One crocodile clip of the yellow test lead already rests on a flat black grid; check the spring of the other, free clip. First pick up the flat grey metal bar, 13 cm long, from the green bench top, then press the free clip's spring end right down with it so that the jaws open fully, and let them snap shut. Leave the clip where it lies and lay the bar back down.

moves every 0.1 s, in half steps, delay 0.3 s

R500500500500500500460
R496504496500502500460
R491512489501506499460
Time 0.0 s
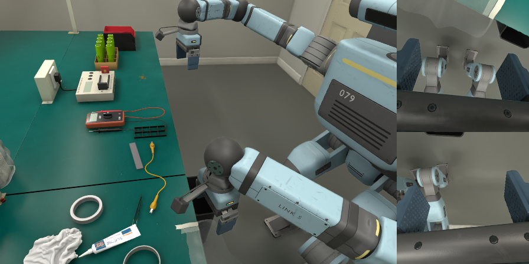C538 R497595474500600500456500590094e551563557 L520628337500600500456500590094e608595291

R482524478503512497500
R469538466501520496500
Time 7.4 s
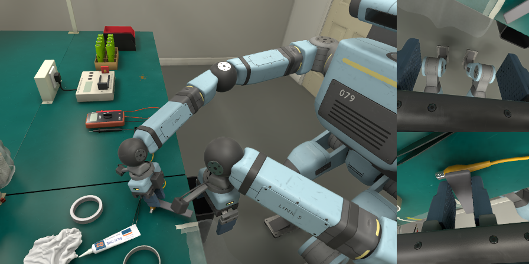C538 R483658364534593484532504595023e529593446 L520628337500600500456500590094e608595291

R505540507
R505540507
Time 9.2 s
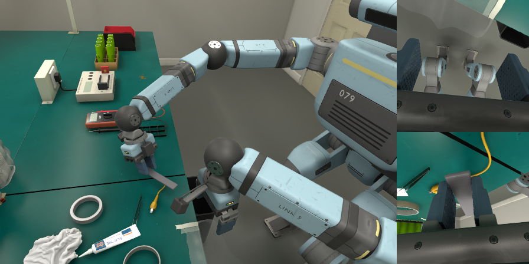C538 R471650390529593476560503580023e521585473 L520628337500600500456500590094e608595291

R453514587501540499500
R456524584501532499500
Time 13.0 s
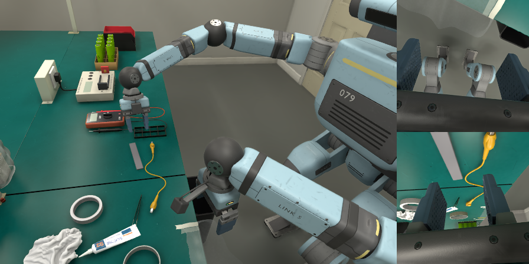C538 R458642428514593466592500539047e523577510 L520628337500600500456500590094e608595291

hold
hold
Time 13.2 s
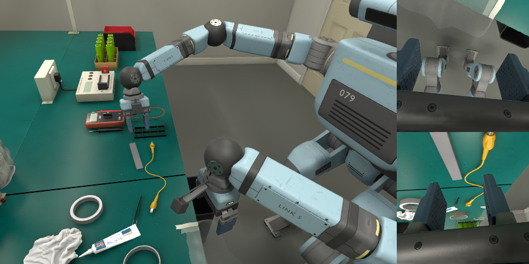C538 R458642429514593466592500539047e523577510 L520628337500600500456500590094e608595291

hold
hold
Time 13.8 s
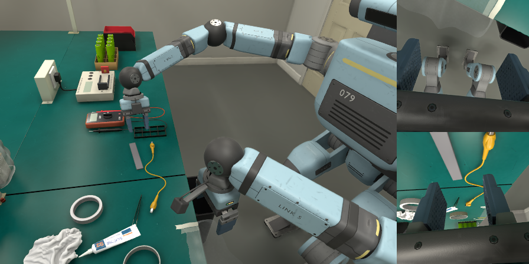C538 R458642429514593466592500539047e523577510 L520628337500600500456500590094e608595291

done
